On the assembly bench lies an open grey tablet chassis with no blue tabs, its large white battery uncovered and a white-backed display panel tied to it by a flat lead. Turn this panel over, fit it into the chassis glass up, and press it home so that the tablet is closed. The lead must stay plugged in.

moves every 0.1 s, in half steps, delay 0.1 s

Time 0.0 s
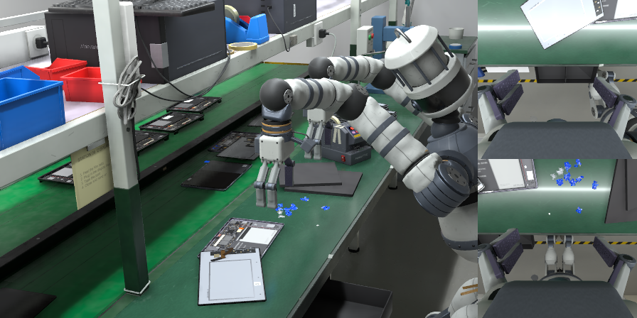C519 R550648675500600500542500591120e601604718 L515640581500600500543500590120e562600626

hold
R500492500e512476492 L500494500e515476490
R502476499501500502500e532436474 L502478499501500502500e539432475
R504454498e548400457 L505454497e559396456
R504440498502500504500e550392447 L505438497502500504500e562386443
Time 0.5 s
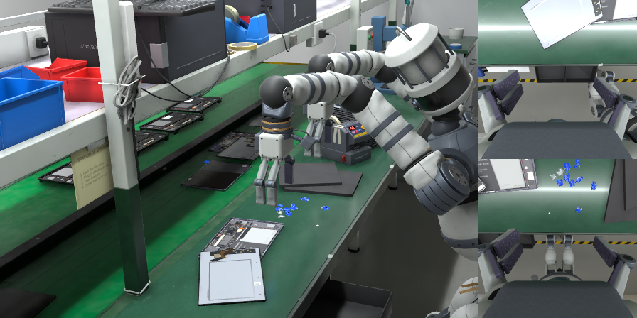C519 R550645675500600501542500591120e603599716 L516637581500600500542500591120e565595624

R502432499e547400442 L502432499e556392437
R502440499e536416447 L500442500e545408441
R502448499e530428452 L502450499e536420447
R500458500e523438451 L500458500e529428446
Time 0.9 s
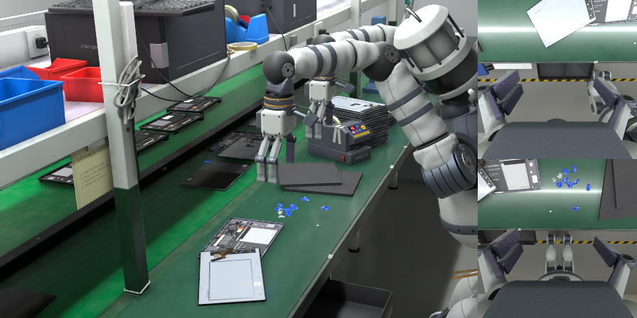C519 R551632675498600501542500591120e612579705 L516624581498600501542500591120e576574612

R496470502e518446449 L496468502e523436442
R495492503499500498500e509466454 L493488503499500498500e513454445
R495510503498500496500e499488471 L493508503498500496500e502480463
hold
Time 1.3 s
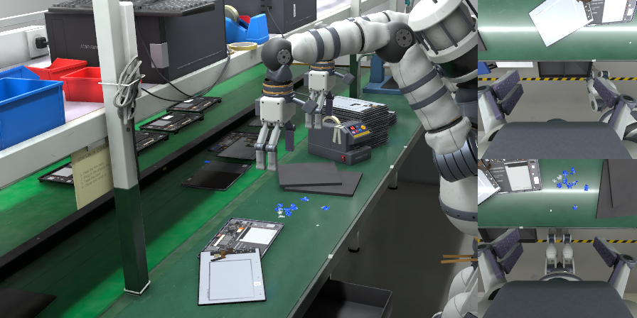C519 R551627675499600501542500591120e616569695 L516619581499600500542500591120e581561601

hold
hold
L504494498
R497500499499500503493 L499500498499498503500
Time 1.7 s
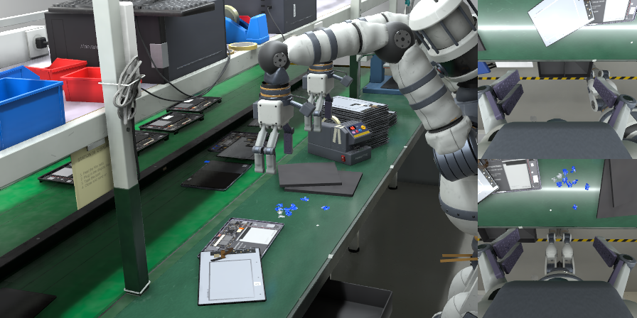C519 R550628675500600500542500591120e615569694 L515620581500600500542500591120e580561599

R487510491496496506500 L489516496496488506500e501506524
R477522480495492513481 L483532493493474512494e497512544
R466536467494486519500 L473548491490462520500
R457542461492482524485 L470556488486454527490
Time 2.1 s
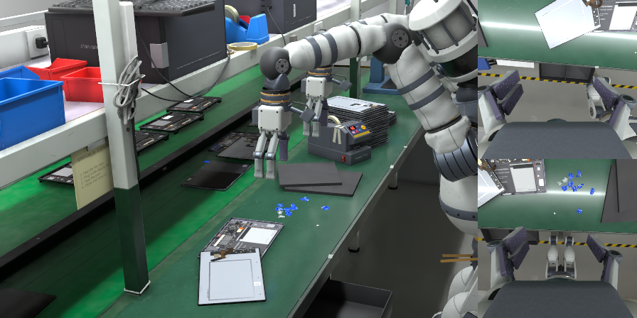C519 R547631673495600498539504592101e615569694 L513625580495600496531505595120e580562604

R452548456489480528500 L470560488487452528500
R450550456490480529485 L472562487489450532488
R449550454488480530500 L472560487491452536500
R450550453488480530486 L475560485493452537496
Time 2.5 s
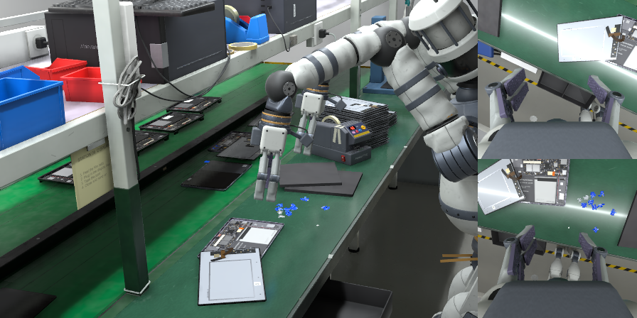C519 R538641664478597490525516596075e612571694 L507637578478596484497516599106e579566613

R450550453488480530500 L478556486496454538500
R451550455490480529486 L480556487499456538496
R449550454489480532500 L483554488500458542500
R450552456488480530485 L486552489504460545496
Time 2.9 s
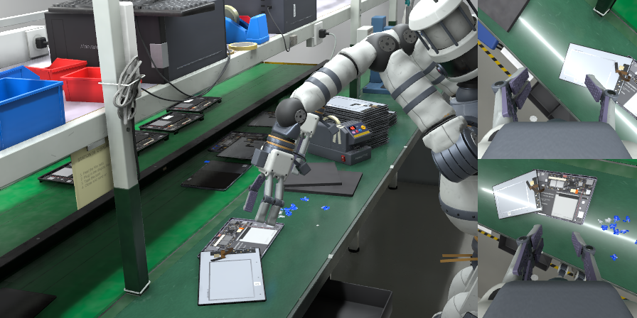C519 R528651655462590479508526596051e608576694 L502649575462588473463513592097e578570621

R450552453488480530500 L490550489507462546500
R450552453490478529486 L494552487509464547496
R450550453491478531500 L498550487511466546500
R450550456488480530486 L503546492516470546496
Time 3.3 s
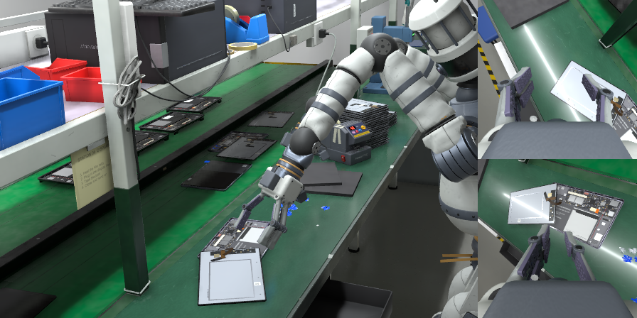C519 R518662646450580466488532594026e602585694 L500659572444575464440493579089e576570618

R450550456488480530500 L503538501519476549500
R451550455490480529491 L502534504523480551495
R456548459491482527500 L504532505527484551500
R461546466492486524495 L509532505532486551496
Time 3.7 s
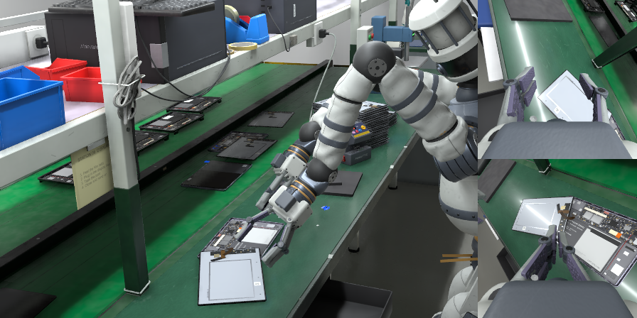C519 R508672637441566454469535589002e594601695 L501667572429559462434463565079e568569588

R470542475493490517500 L512530507535490550500
R477538480494494512500 L515528508536494547496
R485532487497496508500 L519524511539498543500
R488528490 L521522512541502543496
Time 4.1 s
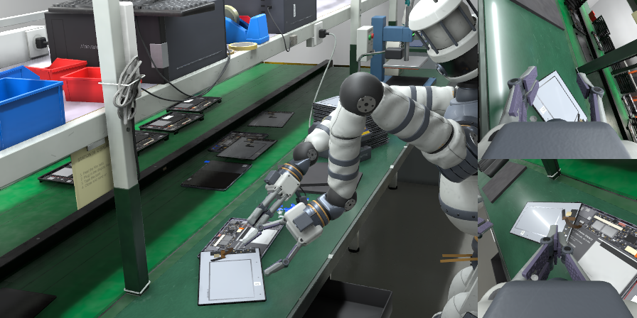C519 R503680632438558447460535585000e591618695 L504673574414542469448429548071e559582573

R491524495 L525520515543506539500
R494522496 L526518516544508536496
R496522495 L529516519547512533500
R496520495 L527514520547514528500
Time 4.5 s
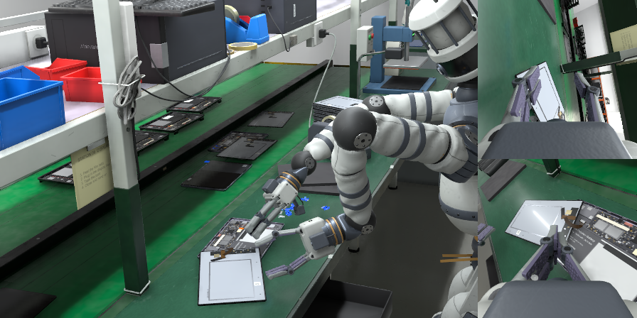C519 R501684631438557446459534584000e591625694 L509676577405525482471407524062e554598563

R496514497 L524520517539514521500
L518528514529510515500
L511534508515508508500
L505534502506504504497
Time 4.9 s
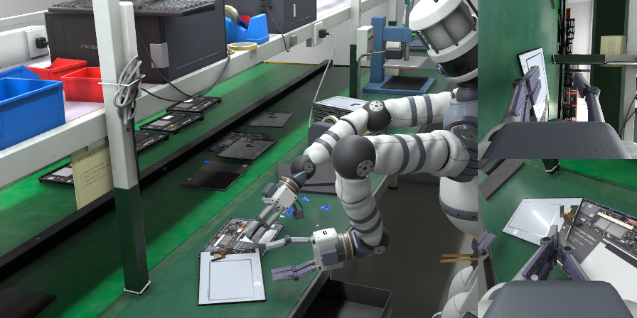C519 R500687631438557446459535584000e591629692 L513680580401515495485401500062e553611557

L500522500
L500512500
hold
hold
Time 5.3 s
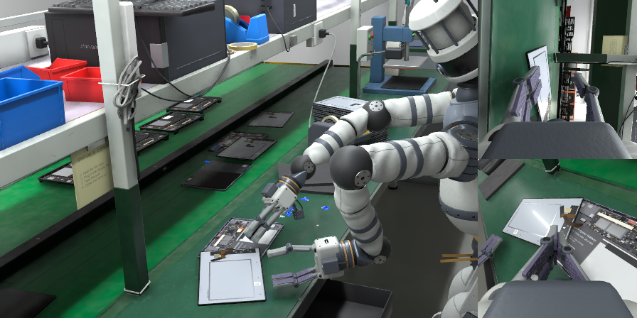C519 R500687631438557446459534584000e591628692 L514684580401514496486401499059e551616558

hold
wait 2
R500506500 L497506499
R498512501 L496510500
R498516501 L494514501
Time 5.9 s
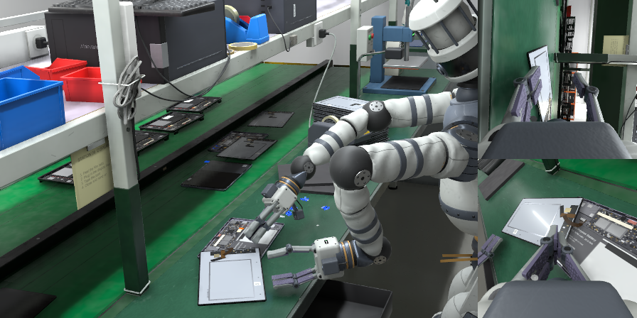C519 R500688631438557446459535584000e591629692 L513685580401514496486401500059e551616558

R498516501 L494514501
R501516502 L494514501
R503516501 L494512501
R500514500 L496508502
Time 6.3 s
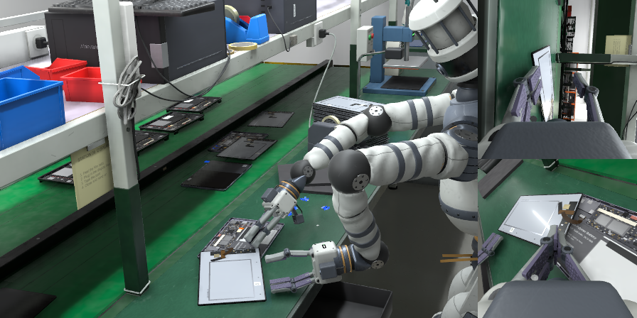C519 R500691631438557446459535584000e591632692 L512687580401514496486401500059e551619559

R498514501 L498504501
R500512500
hold
hold
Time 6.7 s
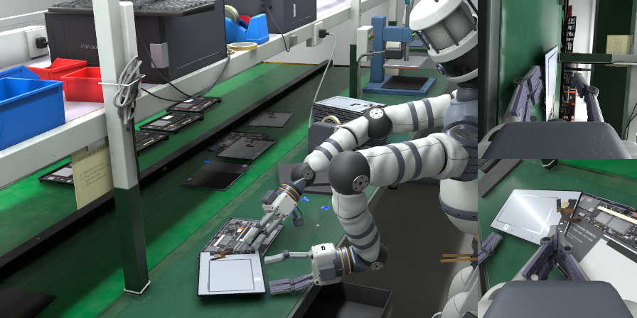C519 R500692631437556446459535584000e591634691 L512688580401514496486401500059e551620559

R500508500 L491504500
L483506502
R500510500 L473504500
L469502500
L470498499
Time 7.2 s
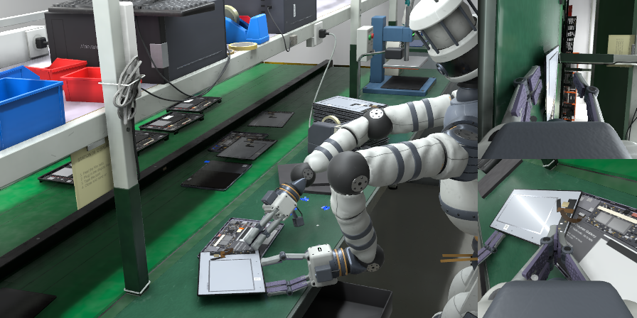C519 R500692631437556446459535584000e591634691 L509689580401514496486401500059e550620560

R500508500 L478500500500498500495
R500500500 L487500500
R501488502 L494500501500500500477
R503464512 L498498501501502497500
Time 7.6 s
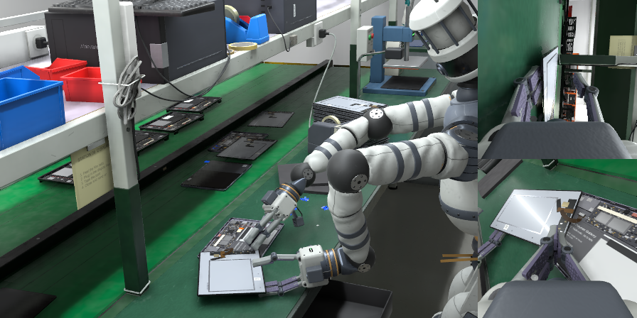C519 R500692631437556446459535584000e591634692 L505689580401514495486401500059e550619560

R507440528503498501500 L500496500501500497460
R515432555511494499500 L500498500500500496463
R523438575521490498500 L500502500499500494465
R527452592530486499500 L500500500501500493500
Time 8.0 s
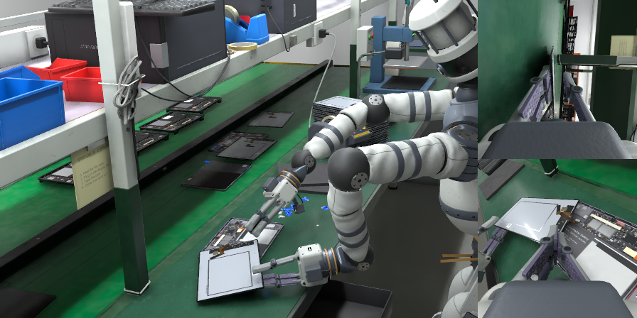C519 R502683636438558447458532585000e591623698 L504689580401515495485401499018e550618559

R529466597537482498500e521444561 L500500500501500493500
R528478600538482495500e522458558 L498500501500500496500
R527478600539482497500e523460551
R527480598537482498500e524460544 L500502500499500498500
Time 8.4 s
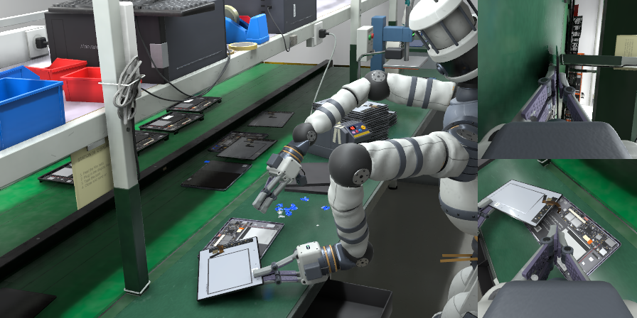C519 R507675655444570455449513585000e595609710 L504689580402520496480402500003e551615559

R527474598537482498500
R528476600539482497500
R528478600539482497500
R528478600539482497500
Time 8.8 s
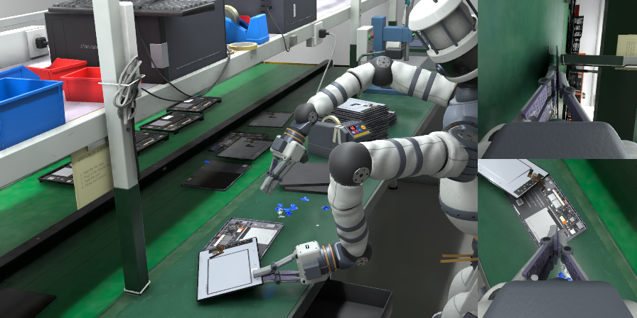C519 R513670674449580468439494579000e600601718 L504689580402521495479402500003e551615559

R527478598538482495500
R524480586533484495500
R520484568527488496500
R512492539517492498500
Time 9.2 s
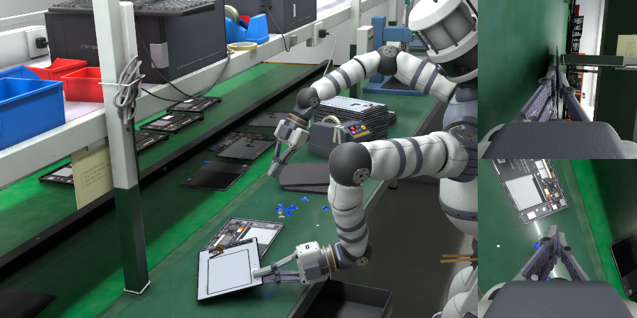C519 R518666692454587482430477568000e606595723 L504689580402521495479402500003e551615559

hold
hold
hold
R500500500 L494474501487504502500
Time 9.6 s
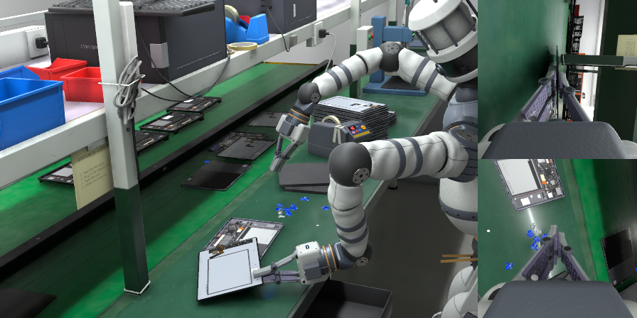C519 R519665697455588487428472563000e607593724 L504689580402521496479402500003e551615559

L487446502470510503500
L479420508455514504500
L477410513450514507500
L476406523446516508500
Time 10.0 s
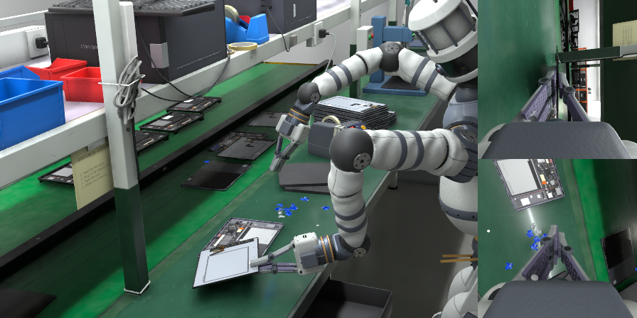C519 R519665697455588487428472563000e607593724 L502681581402520498480404518003e552605561

L477412531444516509500
L482416540444516509500
L486424549444514509500
L489428559444516509500
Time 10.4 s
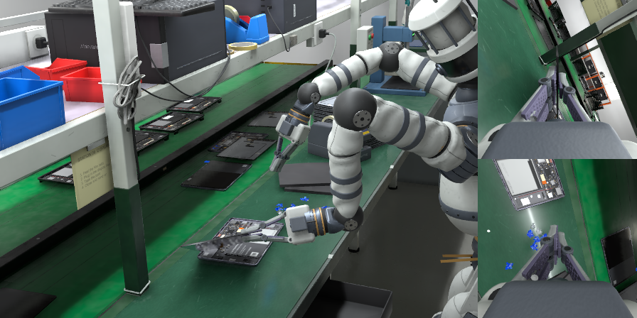C519 R519665697455588487428472564000e607593724 L498663587401516502488417555003e556588572

L492436566444516509500
L495442571447514510500
L499450576445514511500
L503458583444514509500
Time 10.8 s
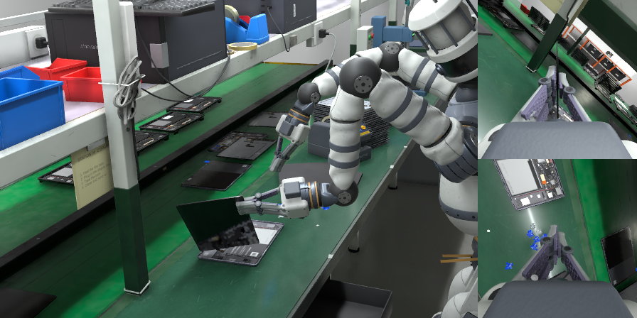C519 R519665697455588487428472564000e607593724 L496650599401512507499444583003e561576589

L506466586444514509500e543478606
L508476590446514508500e544490605
L511484590444516509500e548498603
L512494590445516511500e541508589
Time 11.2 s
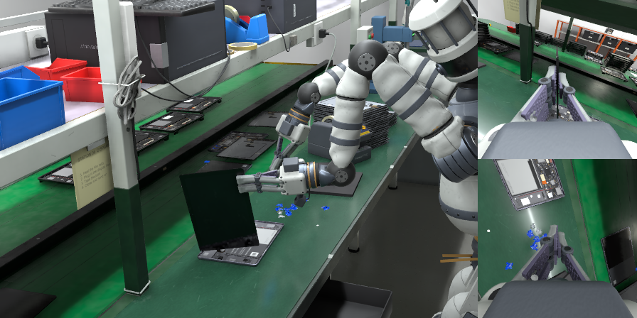C519 R519665697455588487428472563000e607593724 L497643616401510512509481598003e570571610

L516500588445516511500e532512567
L518510587445514511500e521512548
R500500500 L519518584444514509500e513514536
L522528583444516509500e504520531
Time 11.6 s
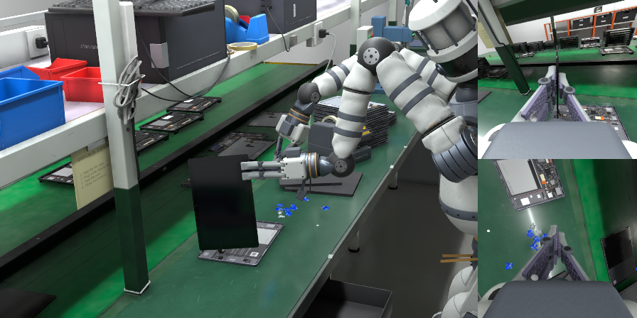C519 R519665697455588487428472564000e607593724 L500643633402509517519519596003e577573625

L522536578444516509500e496526529
L525546570443516510500e490534529
L527550565444516512500e488538530
L528560558445516511500e483542528
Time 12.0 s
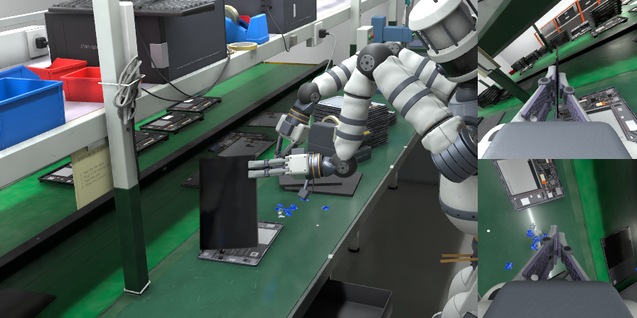C519 R519665697455588487428472564000e607593724 L504650649403511523524556579003e577578631

L529564550445516511500e482550527
L528572540443516510500e478556524
L529574533444516512500e477558520
L530586521444516512500e470566517
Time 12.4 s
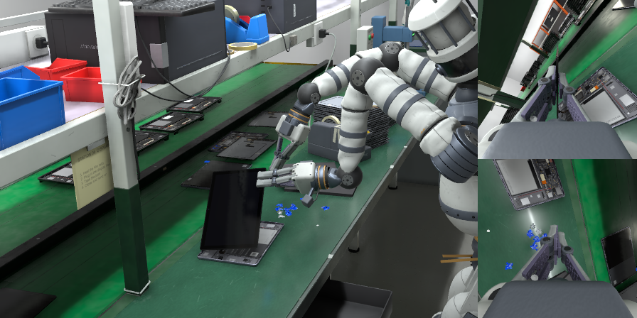C519 R519665697455588487428472564000e607593724 L510662659405512528526583550003e574588637

L530584512445518511500e473568513
L530580501450516511500e471562505
L526572494455514508500e471560496
L518556491466510508500e472546489
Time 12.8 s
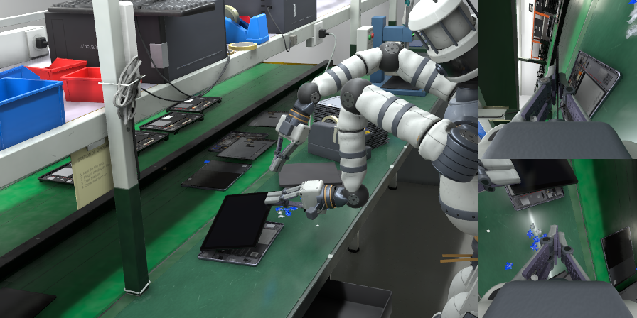C519 R519665697455588487428472564000e607593724 L516679662407516533522597513003e568602640

L512538492476508505500e478532486
L506524495486504503500e480520487
Le485508487
hold
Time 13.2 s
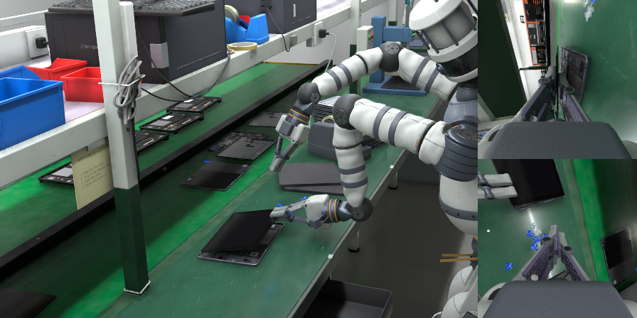C519 R519665697455588487428472564000e607593724 L519688660408519535518598494003e564610638

hold
hold
L502502499498500501500
hold
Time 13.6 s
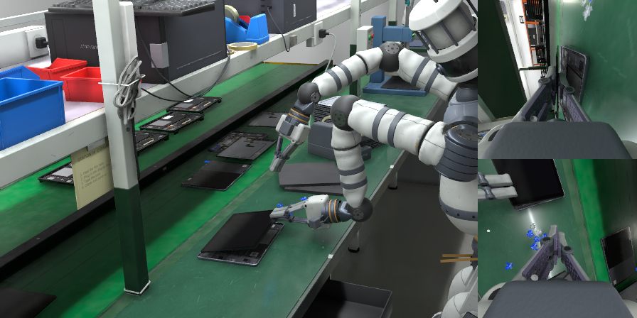C519 R519665697455588487428472564000e607593724 L519688660408519535518598494003e563610637

hold
L500504500503500501500e488508488
L499506498e482512482
L498508496503500501500e481514480
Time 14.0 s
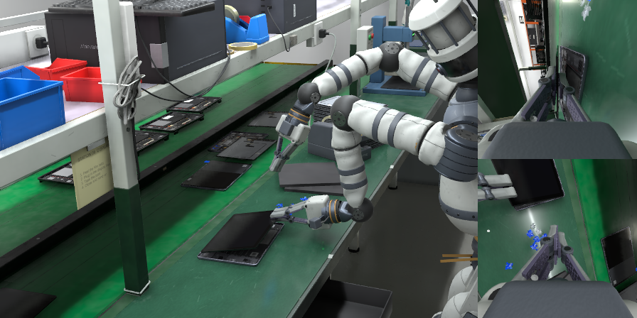C519 R519665697455588487428472564000e607593724 L519688660408519535518598494003e562610636

L498504496503500501500e487510486
L497504495
L498502492
L497500493
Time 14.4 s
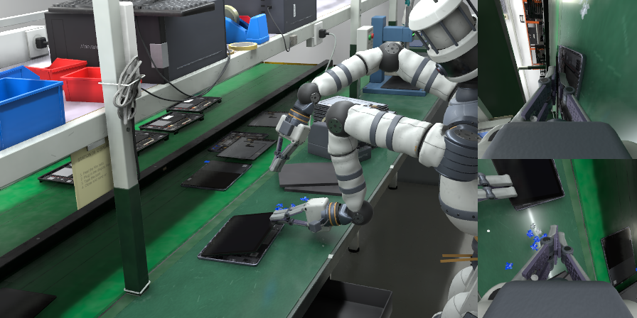C519 R519665697455588487428473564000e607593724 L519690660408519535519598495003e559613633

L497502495498500501500
L499506498496500502500
L499508503495498503500
L495506504
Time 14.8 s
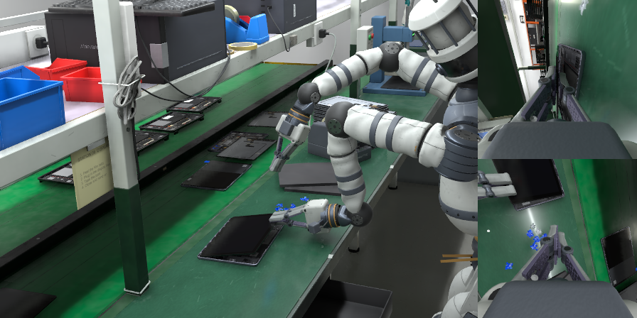C519 R519665697455588487428472564000e607593724 L518690659408519536518598495003e559613633

L492502506
L493500503
L495500503
hold
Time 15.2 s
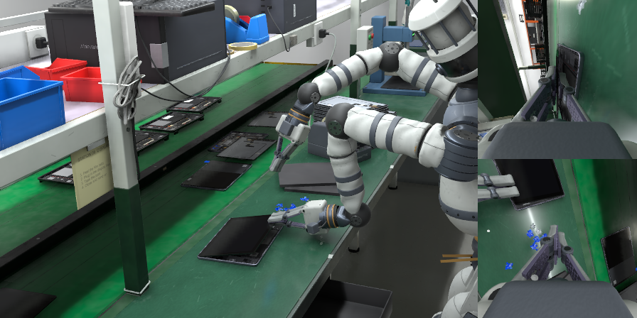C519 R519665697455588487428472564000e607593724 L517691660408519534518598493003e559614633

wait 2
L498500501500502500526
hold
L499500503
hold
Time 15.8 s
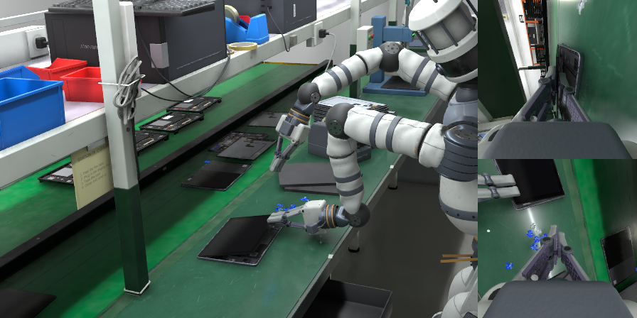C519 R519665697455588487428472564000e607593724 L517691660408519535518598493003e559614633

hold
hold
L500500500497500495500
L498500501494500483500
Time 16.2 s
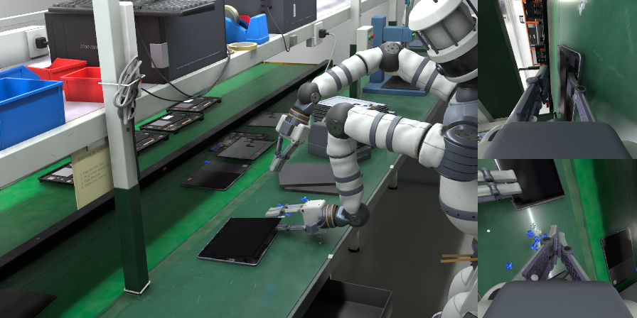C519 R519665697455588487428472564000e607593724 L517691660408519535517598493032e559614633

L496500500490500474500
L494498501488500466500
L494498501486500462500
L495496503487500460500
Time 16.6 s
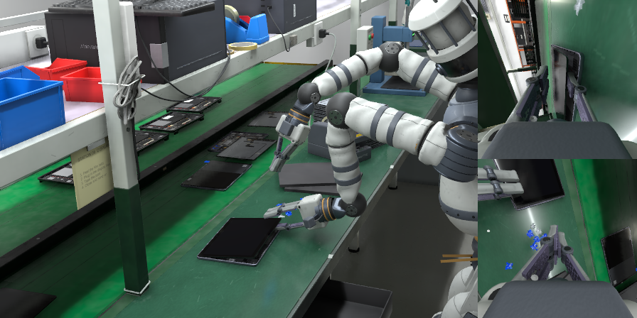C519 R519665697455588487428472564000e607593724 L516691660412535533532594488032e559605631

L496498502487500460500e507436463
L496498502485500460500
L496500502485500460500
L498500501485500460500
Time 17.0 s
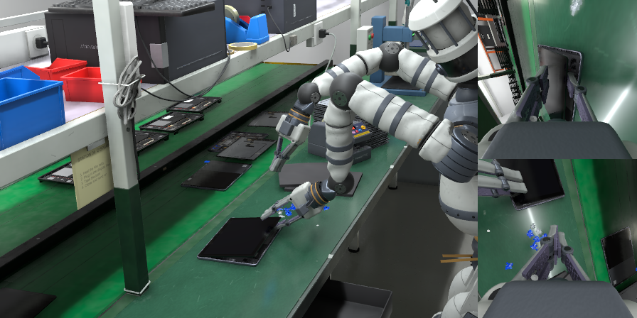C519 R519665697455588487428472564000e607593724 L515691660425560528556580479032e561592624

L504500500488500466500
L513498496492500475500
L522498494496500487500
L519496493
